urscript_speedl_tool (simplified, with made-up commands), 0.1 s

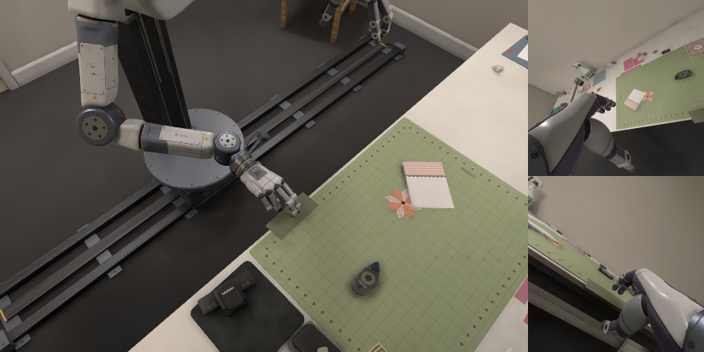R 54 842 457, 48 71 -51, 49 -70 -52, 59, tips 15 8 125, 23 83 125, 6 82 126, -10 40 66, -21 39 60. L 175 468 670, 0 100 0, -89 0 45, 96, tips 15 12 123, 21 -106 124, 4 -106 125, -13 -107 122, -28 -104 102. Base. Camera 846, 0 83 55, 100 0 0

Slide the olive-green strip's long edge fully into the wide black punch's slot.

right: speedl(in_tool([-0.005, -0.002, 0.002, -0.56, -0.02, -0.03]), a=5)
right: rq_move(120)
right: set_thumb([0.000, 0.036, 0.000])
right: set_index([0.000, -0.015, 0.000])
right: set_middle([0.000, -0.014, 0.000])
right: set_ring([0.000, 0.000, 0.000])
right: set_little([0.000, 0.000, 0.000])
left: speedl(in_tool([0.000, 0.000, 0.000, 0.00, 0.00, 0.00]), a=5)
left: rq_move(0)
left: set_thumb([0.000, 0.000, 0.000])
left: set_index([0.000, 0.000, 0.000])
left: set_middle([0.000, 0.000, 0.000])
left: set_ring([0.000, 0.000, 0.000])
left: set_little([0.000, 0.000, 0.000])
set_base([0.000, 0.000, 0.00])
